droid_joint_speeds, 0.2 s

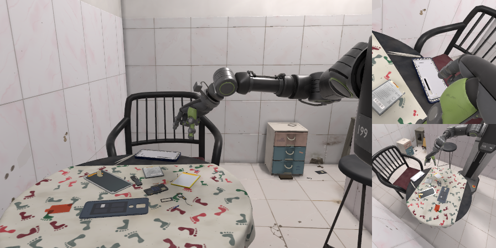R joints 134 111 46 117 -132 -63 79, 465 -406 137, 31 22 -93, 57 -82 0, 61, tips 16 -2 113, 17 100 109, 6 50 71, -12 46 64, -26 44 58. Torso joints 585. Camera 399 429 383, 6 -96 -26, -100 -6 -1

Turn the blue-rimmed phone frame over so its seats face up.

[0.06, -0.49, -0.43, -0.36, -0.32, -0.11, 1.03, 0.27, 0.000, 0.000, 0.000, 0.000, 0.000, 0.000, 0.000, 0.000, 0.000, 0.000, 0.000, 0.000, 0.000, 0.000, 0.000, 0.000]
